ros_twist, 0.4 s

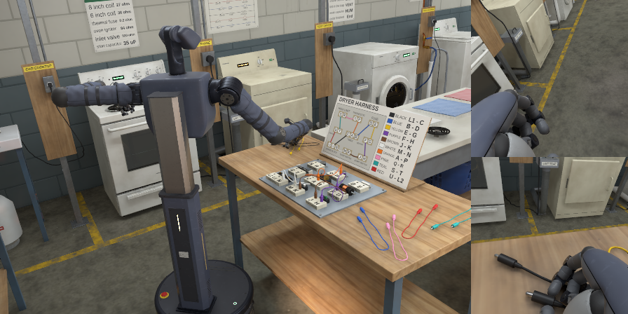R 572 -386 -11, -8 49 -87, 99 17 0, 5, tips 18 32 106, 18 60 108, 7 44 74, -10 40 66, -21 39 60. L 319 432 271, -6 -33 -94, -99 17 0, 13, tips 17 -27 106, 18 -67 108, 6 -44 74, -10 -40 66, -21 -39 60. Base. Camera -1631 -723 865, 89 26 -38, 25 -97 -8

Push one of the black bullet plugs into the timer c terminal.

right_twist: {linear: {x: 0.000, y: 0.000, z: 0.000}, angular: {x: 0.00, y: 0.00, z: 0.00}}
right_gripper: {position: 0.001}
right_thumb: {thumb_x: -0.001, thumb_y: 0.004, thumb_z: 0.001}
right_index: {index_x: 0.000, index_y: -0.005, index_z: -0.002}
right_middle: {middle_x: 0.000, middle_y: 0.000, middle_z: 0.000}
right_ring: {ring_x: 0.000, ring_y: 0.000, ring_z: 0.000}
right_little: {little_x: 0.000, little_y: 0.000, little_z: 0.000}
left_twist: {linear: {x: 0.000, y: 0.000, z: 0.000}, angular: {x: 0.00, y: 0.00, z: 0.00}}
left_gripper: {position: 0.013}
left_thumb: {thumb_x: 0.000, thumb_y: 0.000, thumb_z: 0.000}
left_index: {index_x: 0.000, index_y: 0.000, index_z: 0.000}
left_middle: {middle_x: 0.000, middle_y: 0.000, middle_z: 0.000}
left_ring: {ring_x: 0.000, ring_y: 0.000, ring_z: 0.000}
left_little: {little_x: 0.000, little_y: 0.000, little_z: 0.000}
cmd_vel: {linear: {x: 0.000, y: 0.000}, angular: {z: 0.000}}
